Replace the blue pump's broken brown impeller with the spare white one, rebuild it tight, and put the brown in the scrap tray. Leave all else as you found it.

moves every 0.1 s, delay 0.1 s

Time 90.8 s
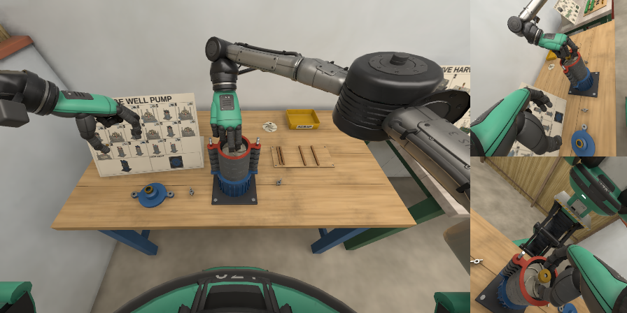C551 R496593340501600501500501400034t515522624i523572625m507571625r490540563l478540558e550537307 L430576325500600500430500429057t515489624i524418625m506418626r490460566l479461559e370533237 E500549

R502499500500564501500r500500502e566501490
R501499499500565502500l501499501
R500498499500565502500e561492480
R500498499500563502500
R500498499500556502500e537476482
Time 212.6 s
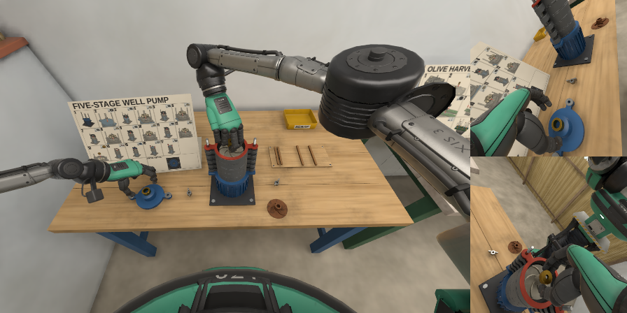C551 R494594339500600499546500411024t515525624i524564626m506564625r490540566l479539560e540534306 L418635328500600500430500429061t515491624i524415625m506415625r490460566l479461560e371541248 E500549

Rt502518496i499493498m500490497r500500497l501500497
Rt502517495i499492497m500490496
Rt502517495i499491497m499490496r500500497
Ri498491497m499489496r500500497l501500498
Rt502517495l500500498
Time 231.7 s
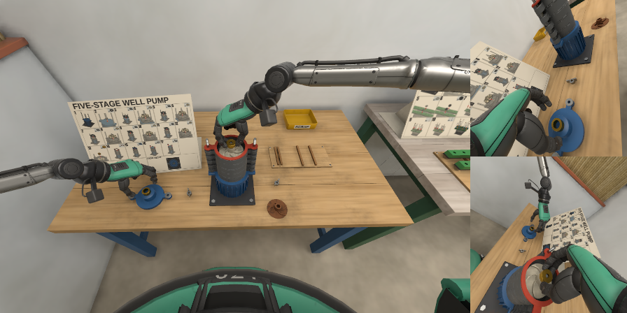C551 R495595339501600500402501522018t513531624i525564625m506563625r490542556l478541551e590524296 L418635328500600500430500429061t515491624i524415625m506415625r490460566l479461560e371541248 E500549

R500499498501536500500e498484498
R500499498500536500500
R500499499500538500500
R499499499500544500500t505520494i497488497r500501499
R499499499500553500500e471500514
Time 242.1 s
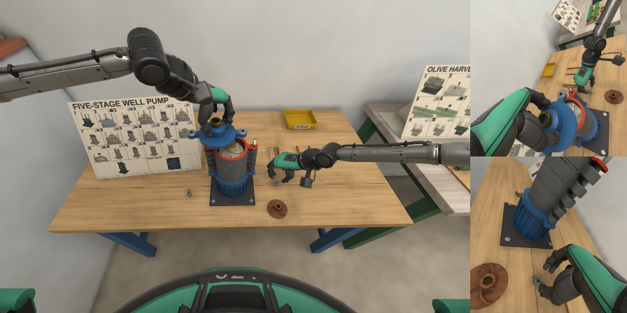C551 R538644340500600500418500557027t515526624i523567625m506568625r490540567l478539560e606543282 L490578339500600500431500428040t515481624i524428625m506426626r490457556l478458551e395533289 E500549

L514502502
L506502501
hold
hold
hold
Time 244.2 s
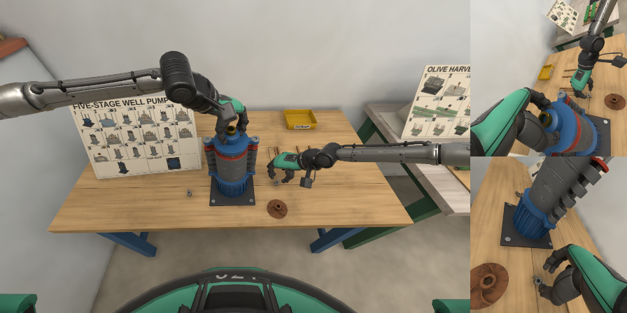C551 R538644340500600500418500557027t515526624i523567625m506568625r490540567l478539560e607543282 L495586340500600501429501429040t515481624i524428625m506426626r490457556l478458551e398536292 E500549

L500504499
L500504499
L500503500
L500504499
L500504499
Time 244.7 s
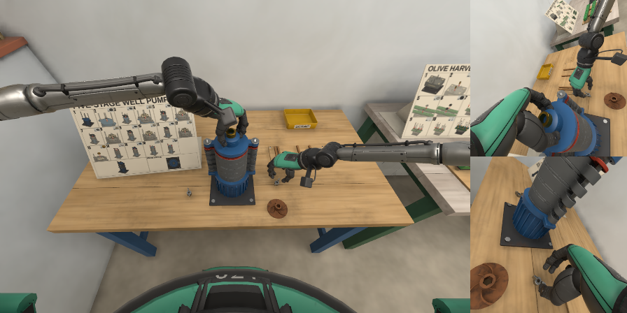C551 R538643340500600500418500557027t515526624i523567625m506568625r490540567l478539560e607542282 L495588340500600501429501429040t515481624i524428625m506426626r490457556l478458551e398536292 E500549

L500504499
L500504500
L500504500
hold
L500499500
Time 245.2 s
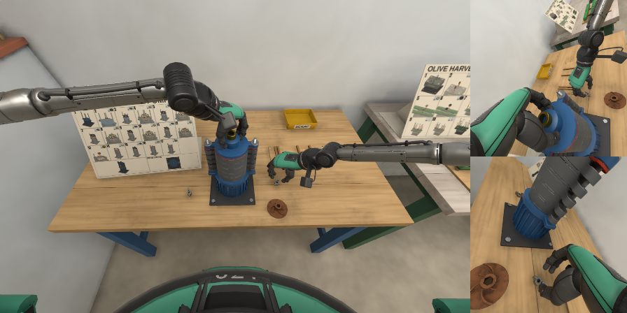C551 R538643340500600500418500557027t515526624i523567625m506568625r490540567l478539560e607542283 L495590340500600502429502429040t515481624i524428625m506426625r490457556l478458551e398537292 E500549

hold
L500499500
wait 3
L500500500t502481496i499508498m500510497
Lt501492499i499503499m500504499
Lt500501500i500499500m500499500
Li500499500m500499500
Lt500501500i500498500m500498500
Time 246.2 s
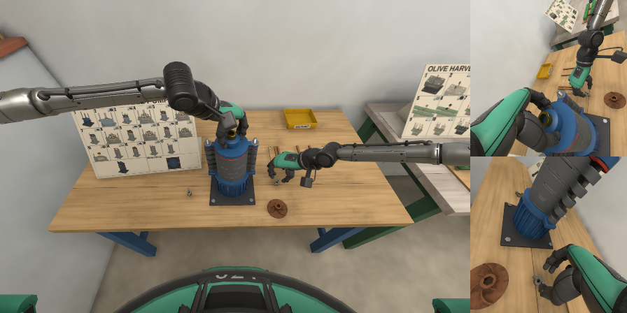C551 R538643340500600500418500557027t515526624i523567625m506568625r490540567l478539560e607542282 L495590340500600501429501429043t515483624i524426625m506424626r490457556l478458551e398537292 E500549

Lt500502500i500498500m500498500
Lt500504500i500495500m500496500
Lt500507500i500493500m500494500r500501502l500501501
Lt500504500r500502506l500502505
L500500499r500501504l500501504
Lr500503504l501501506
Lr500502504
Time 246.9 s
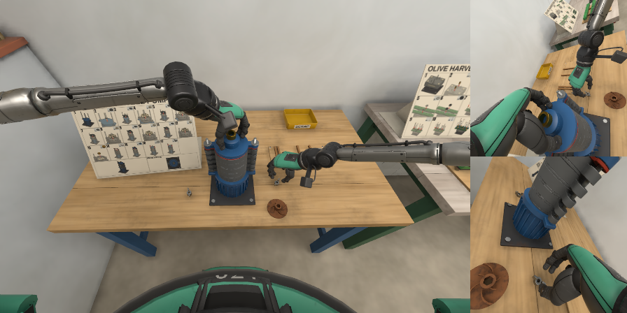C551 R538643340500600500418500557027t515526624i523567625m506568625r490540567l478539560e607542282 L495590340500600501429501429057t515489624i524418625m506417626r490459560l478460554e398537292 E500549

Ll501501504
Ll500500502
Lr500499501l500500501
Lr500499501
R501502500500502500500 L500496500r500499501
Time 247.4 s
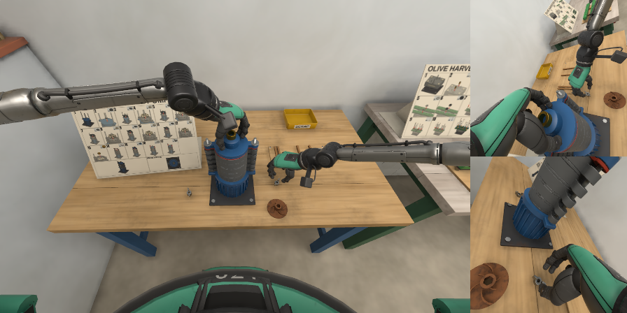C551 R538643340500600500418500557027t515526624i523567625m506568625r490540567l478539560e607542282 L495590340500600501429501429057t515489624i524418625m506417626r490460565l479461559e398537292 E500549

R501504499500505500500 L500490500
R501508499500507500500e501509497 L500480500r500500501
R501511499500508500500 L499471500
R503514499500506500500 L492468499
R501515500 L482472496499501500500t500498500i500502500m500502500
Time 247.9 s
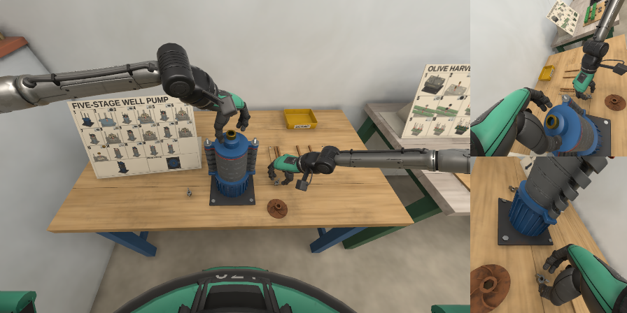C551 R538648339500600500424500565027t515526624i523567625m506568625r490540567l478539560e607547281 L494579340500600502429501429057t515489624i524418625m506417626r490460566l479461559e397533291 E500549

R500513500 L466481493499502500500t500493500i500507500m500508500
R499509500t500501500i500498500m500499500 L451491490499503500500t500488500i500512500m500512500
R500505500t500505500i500495500m500495500 L440498488499503500500t500488500i500512500m500512500e461499455
Ri500495500 L436502486499503500500t500491500i500505500m500506500
Rt500504500i500494500m500495500 L441508486499503501500t500497500i500503500m500504500
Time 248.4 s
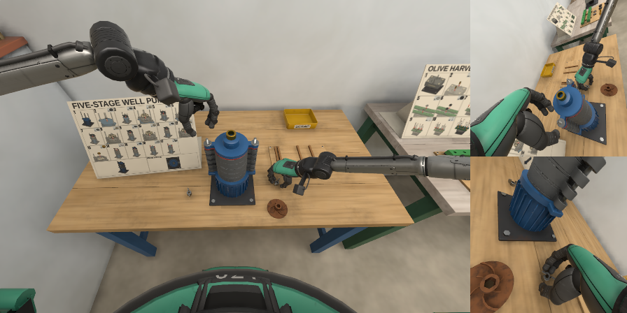C551 R539652339500600500424500565022t515528624i523564626m506565625r490540567l478539560e606549282 L473574335500600501427501432033t515477625i524431625m506430626r490460566l479461559e384532278 E500549

Rt500503500i500494500m500495500 L449517488499503501500
Rt500503500i500494500m500495500 L464532492499503500500t500496499i499504500m500504499r500500499l500500499
Rt500504500i500494500m500495500 L478547496499503500500t500499500i500501500m500500499r500499500l501500500
Rt500499500i500494500m500498500 L490558498499503500500
Rt500504499i500497499m500498499r500500499l501500499 L496564499500503500500r500500501l500500501
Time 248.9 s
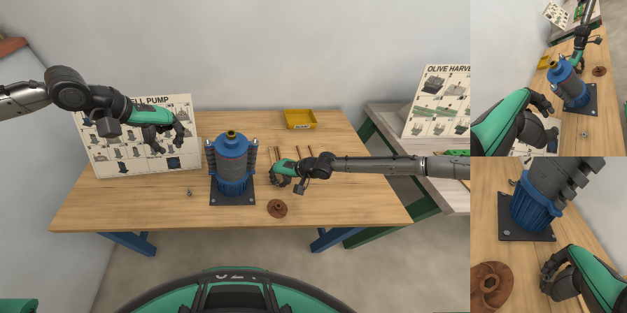C551 R539652340500600500424500565012t515531625i524556626m506559626r490540567l478539560e606549282 L453593331500600499423500436027t515474624i524433625m506433625r490459566l479461559e374537259 E500549

Rt501510497i499496498m500496498r500500497l501500497 L499566499500503500500i500499500e504513508
Rt501514496m500496498 L500566499501503500500
Ri499496498r500500497l501500497 L500564500501503500500
Rt501513496i499494497m500494497r500500497l501500497 L499564499
Rm499493497 L499558499500502500500
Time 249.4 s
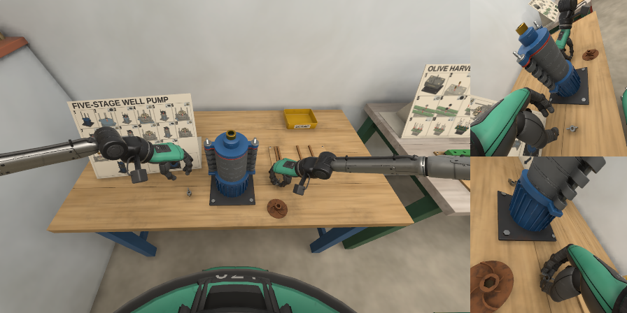C551 R539652340500600500424500565009t515534624i524556625m506559625r490540563l479539557e606549282 L453623331500600499420500440028t515475625i524432625m506432625r490460566l478461560e376543263 E500549

Ri498494498m499492497r500500497l500500498 L500550499
Rr499500497l500500498 L500536499501501500500
Rl500500498 L500522500
Rt501513496r500501497l500501498 L500510500
Rr500501498 L500503500
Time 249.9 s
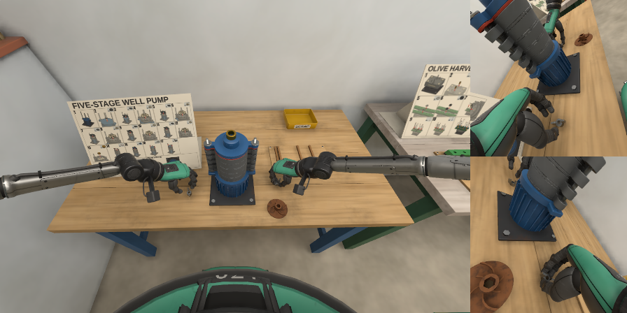C551 R539652340500600500424500565008t516534624i523555625m506559625r490540558l479540553e606549282 L453643331500600500419500442028t515475625i524432625m506432625r490460566l478461560e380552267 E500549

Rl500501499
Rm500492496r500501499l500501499
hold
hold
R500496500t500513496r499501499l500501499
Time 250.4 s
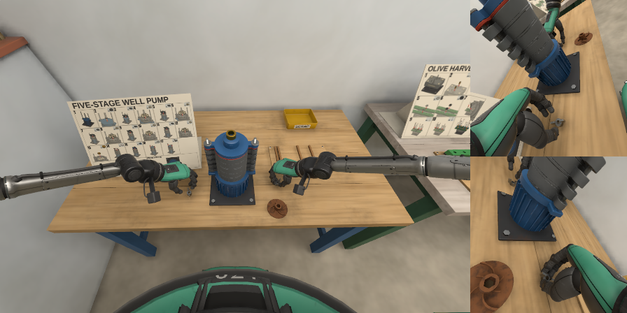C551 R539652340500600500424500565008t516534624i523555625m506559625r490541557l478541551e606549282 L453643331500600500419500442028t515475625i524432625m506432625r490460566l478461560e380552267 E500549

R500490499
R500480500
R500470500500501500500
R499459500500504500500
R499451499500509500500
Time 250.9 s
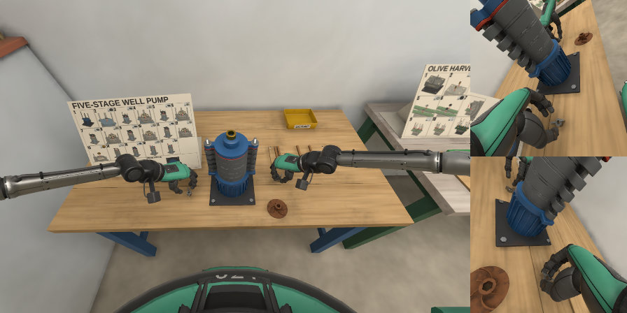C551 R539643340500600500425500566008t516534624i523555625m506559625r490542556l478542551e608546280 L453643331500600500419500442028t515475625i524432625m506432625r490460566l478461560e380552267 E500549

R499443499500516500500e516482482
R499438499499523500500
R498434500499528500500
R498434500499530500500
R498433500500530500500
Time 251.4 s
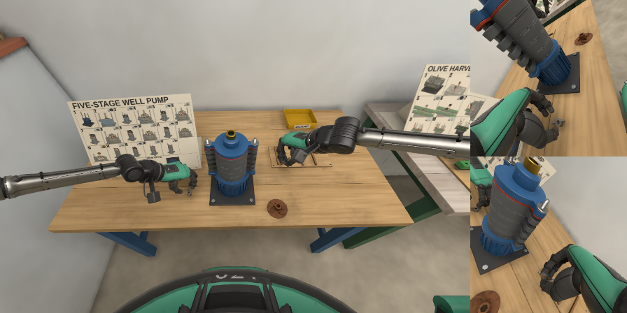C551 R538613339500600500453500588008t516534624i523555625m506559625r490542556l478542551e616538271 L452643331500600500419500442028t515475625i524432625m506432625r490460566l478461560e380552268 E500549

R496434500500530500500
R490442499499531500500e488480519
R479452499499531500500e477479533
R463468499499530499500e459481549
R449484499499530499500
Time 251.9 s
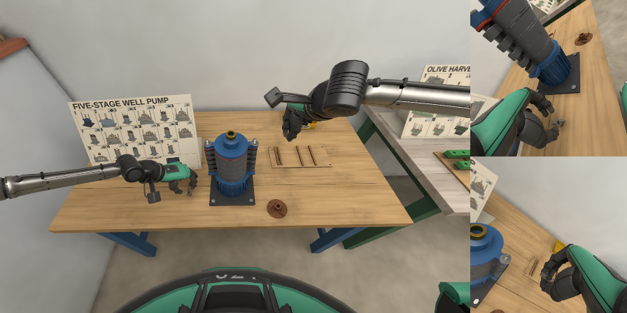C551 R530583339499600501510499600008t516534624i523555625m506559625r490542556l478542551e608528282 L452643331500600500419500442028t515475625i524432625m506432625r490460566l478461560e380552268 E500549

R446496499499526499500
R453504499499521500500
R470506498499513500500
R485506498500507500500t499513496r500501500
R496504499
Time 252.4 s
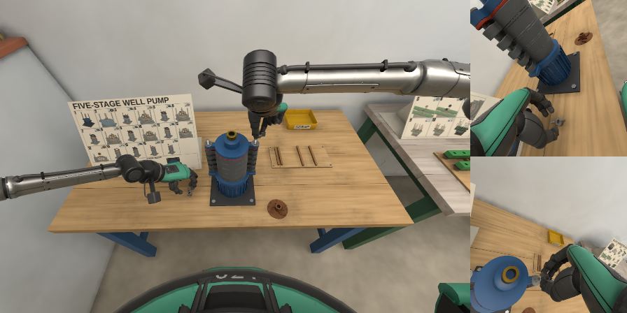C551 R512584339500600500540500592008t516534624i523555625m506559625r490542556l478542551e588528298 L453644331500600500419500442028t515475625i524432625m506432625r490460566l478461560e381552267 E500549

hold
hold
hold
R499500501
R499501502
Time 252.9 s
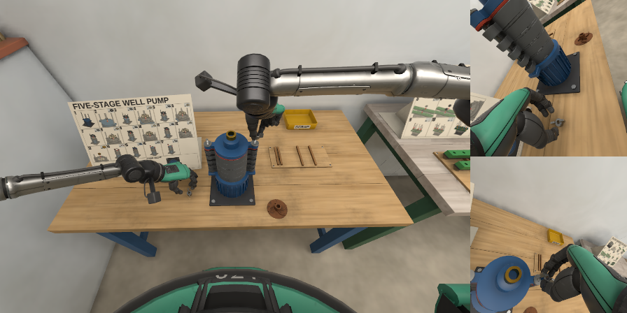C551 R511585339500600500541500591008t515534624i523555625m506559625r490543556l478542551e585529299 L453643331500600500419500442028t515475625i524432625m506432625r490460566l478461560e381552268 E500549

R499501502
R499501502
R499501501
hold
hold
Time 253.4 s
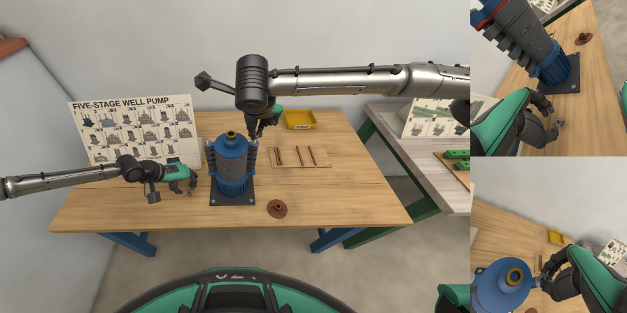C551 R511585340500600500541500591008t515534624i523555625m506559625r490543556l478542551e585529299 L453643331500600500419500442028t515475625i524432625m506432625r490460566l478461560e381552268 E500549

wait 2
R500500500
R500502499
R500504499e500498500
R500505499
R500504500
R500505500
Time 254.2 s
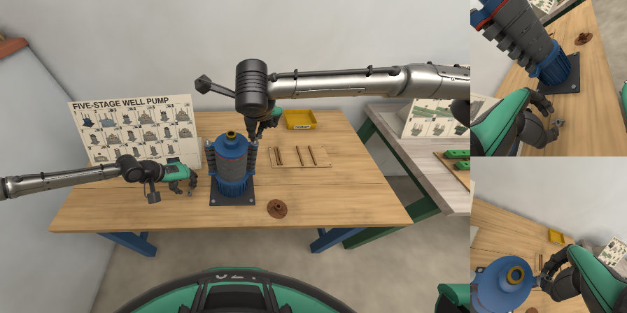C551 R511587339500600500541500591008t515534624i523555625m506559625r490543556l478542551e585529299 L453643331500600500419500442028t515475625i524432625m506432625r490460566l478461560e381552268 E500549

R500506500
R500506500
R500505500
R500505500
R500505500
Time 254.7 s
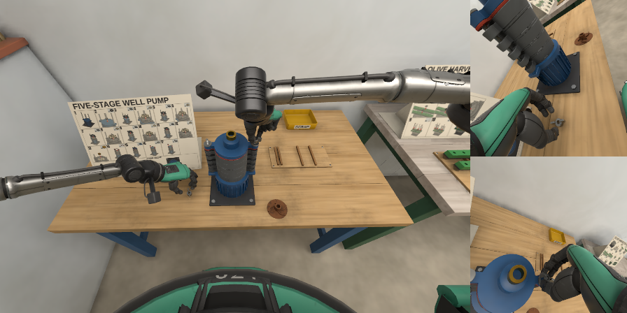C551 R511590340500600500541500591008t515534624i523555625m506559625r490543556l478542551e584530300 L453643331500600500419500442028t515475625i524432625m506432625r490460566l478461560e381552268 E500549

R500500500i499496499
hold
hold
R500500500
hold
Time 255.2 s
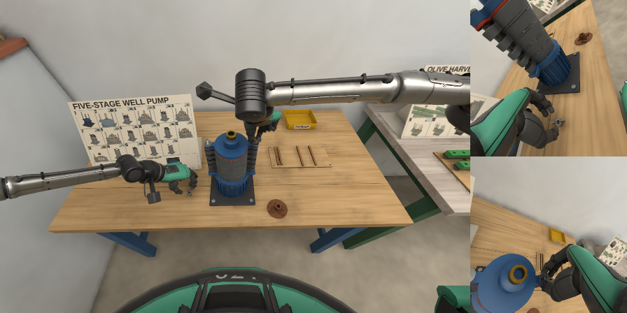C551 R511590340500600500541500591008t515534624i523554625m506559625r490543556l478542551e584531300 L453643331500600500419500442028t515475625i524432625m506432625r490460566l478461560e381552268 E500549

hold
R500500500500504500500
R500500499500525500500e479502509
R500501499499548500500e459491515
R500501498499561500500e449473514
R500500498500560500500e449465509
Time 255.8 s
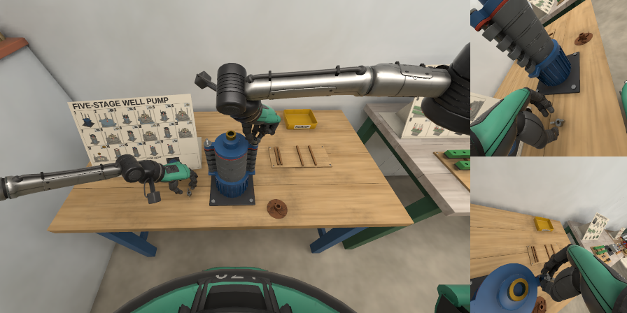C551 R511590340499600500576501565008t514534624i523555625m506560625r490543556l478542551e576530303 L452643331500600500419500442028t515475625i524432625m506432625r490460566l478461560e380552267 E500549

R500499498500539499500m500490496e468476503
R500499497499516500500
R500500497
hold
R500499499500500500500
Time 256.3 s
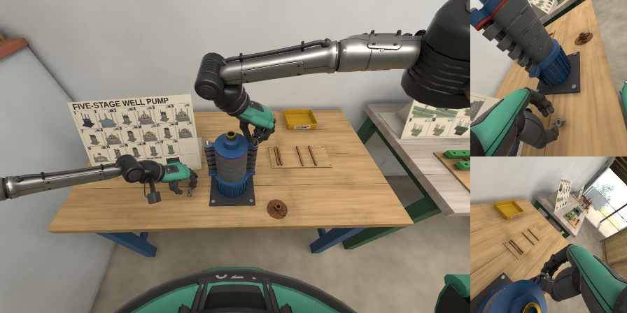C551 R511590339500600500597500525008t515535624i524555626m506560625r490543556l478542551e563521305 L452644331500600500419500442028t515475625i524432625m506432625r490460566l478461560e380552267 E500549

hold
hold
hold
R500499499500500500500
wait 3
Rt501511497i499495498
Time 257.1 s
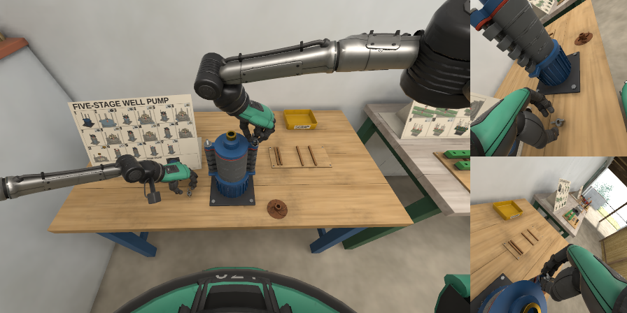C551 R511590340500600500597499524009t515534624i524555625m506560625r490543556l478542551e563521305 L453644331500600500419500442028t515475625i524432625m506432625r490460566l478461560e381552267 E500549

Rt501506498i500498499m500495498
Rt500500499i500501500m500501500
Rt500499500
Rt500499500i499502500m500502500
Rt500498500i499502500m500502500
Rt500497500i500503500m500503500
Rt500491500i500513499m500508499r500500503l500499501
R500500500t500489501i500517499m500509500r500499504l501498505
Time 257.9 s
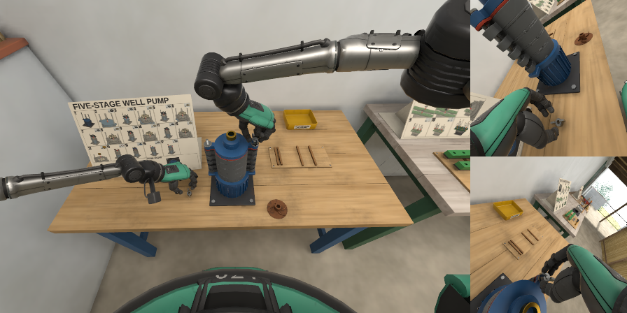C551 R511590340500600500597500524017t515531624i524560626m506564626r490543556l478542551e563521305 L453644331500600500419500442028t515475625i524432625m506432625r490460566l478461560e381552268 E500549

Rt500492501i500512500m500507500r500498507l500498504
Rt500496500i500504500r500499504l501498506
Ri500499500r500500503
Rr500500502l501500504
Ri500499500r500500502l500500502
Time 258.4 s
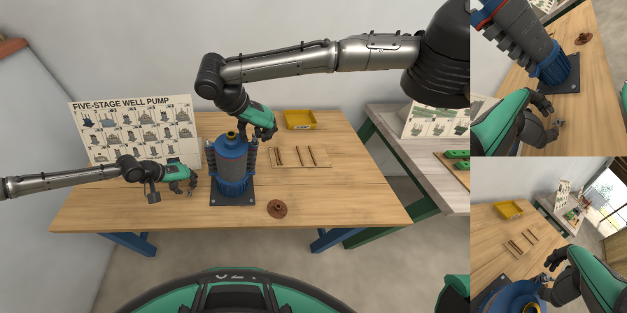C551 R511590340500600500597500524037t514521624i524573625m506572625r490541563l479539557e563521305 L453644331500600500419500442028t515475625i524432625m506432625r490460566l478461560e381552268 E500549

hold
Rr500499501
Rr500499501
hold
R502500503500484500500e507486496
R506500509500460500500r500500501e523477491
R504500514500442500500
R498499517500436500500
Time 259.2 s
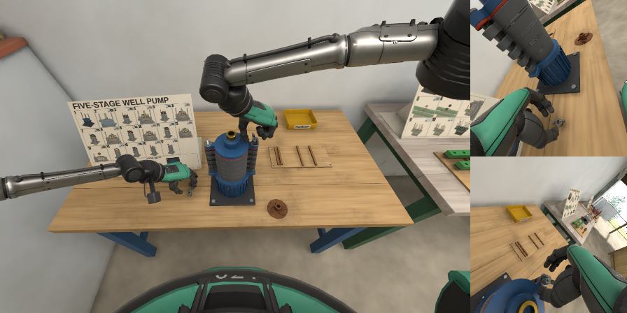C551 R512590342500600500583500556036t514521624i524572625m506572625r490540566l478539559e571514302 L453643331500600500419500442028t515475625i524432625m506432625r490460566l478461560e381552267 E500549

R494500517500436500500
R494500516500437500500e542501483
R500500510501453500500
R508499502501476501500t498502500
R512500495t495503500
